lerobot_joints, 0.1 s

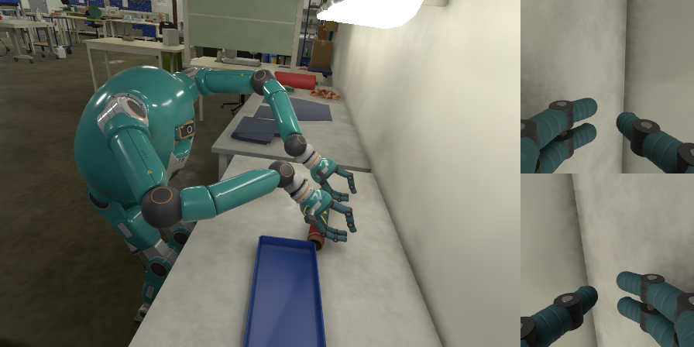R joints 72 60 -40 96 -153 62 57, 728 -278 63, 83 -6 -56, -55 4 -83, 15, tips 0 -16 145, 12 16 147, -12 15 147. L joints 130 18 -119 64 -126 46 103, 745 -72 63, 83 -6 -56, 55 -4 83, 15, tips 0 16 146, 12 -16 147, -12 -16 147. Torso joints 391. Base. Camera 588 -943 554, -14 87 -47, 98 20 8
{"right_j1.pos": 71.9, "right_j2.pos": 60.3, "right_j3.pos": -40.0, "right_j4.pos": 95.9, "right_j5.pos": -152.7, "right_j6.pos": 61.8, "right_j7.pos": 57.4, "right_grip.pos": 12, "right_thumb_x.pos": 0.0, "right_thumb_y.pos": -16.4, "right_thumb_z.pos": 145.5, "right_index_x.pos": 11.5, "right_index_y.pos": 15.7, "right_index_z.pos": 147.0, "right_middle_x.pos": -11.5, "right_middle_y.pos": 15.5, "right_middle_z.pos": 146.8, "left_j1.pos": 129.9, "left_j2.pos": 18.3, "left_j3.pos": -118.5, "left_j4.pos": 64.4, "left_j5.pos": -125.8, "left_j6.pos": 46.1, "left_j7.pos": 102.6, "left_grip.pos": 12, "left_thumb_x.pos": 0.0, "left_thumb_y.pos": 16.1, "left_thumb_z.pos": 145.8, "left_index_x.pos": 11.5, "left_index_y.pos": -16.3, "left_index_z.pos": 147.0, "left_middle_x.pos": -11.5, "left_middle_y.pos": -16.1, "left_middle_z.pos": 146.9, "t1.pos": 390.9, "forward.pos": 0.0, "left.pos": 0.0, "turn_left.pos": 0.0}

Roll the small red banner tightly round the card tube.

{"right_j1.pos": 71.8, "right_j2.pos": 61.1, "right_j3.pos": -39.4, "right_j4.pos": 97.9, "right_j5.pos": -152.5, "right_j6.pos": 63.0, "right_j7.pos": 57.9, "right_grip.pos": 13, "right_thumb_x.pos": 0.0, "right_thumb_y.pos": -17.1, "right_thumb_z.pos": 145.6, "right_index_x.pos": 11.5, "right_index_y.pos": 17.5, "right_index_z.pos": 146.8, "right_middle_x.pos": -11.5, "right_middle_y.pos": 16.0, "right_middle_z.pos": 147.2, "left_j1.pos": 131.2, "left_j2.pos": 19.4, "left_j3.pos": -118.2, "left_j4.pos": 67.1, "left_j5.pos": -126.5, "left_j6.pos": 47.2, "left_j7.pos": 103.8, "left_grip.pos": 12, "left_thumb_x.pos": 0.0, "left_thumb_y.pos": 16.1, "left_thumb_z.pos": 145.9, "left_index_x.pos": 11.5, "left_index_y.pos": -17.3, "left_index_z.pos": 147.0, "left_middle_x.pos": -11.5, "left_middle_y.pos": -15.1, "left_middle_z.pos": 146.9, "t1.pos": 391.0, "forward.pos": -0.2, "left.pos": 0.1, "turn_left.pos": 0.0}
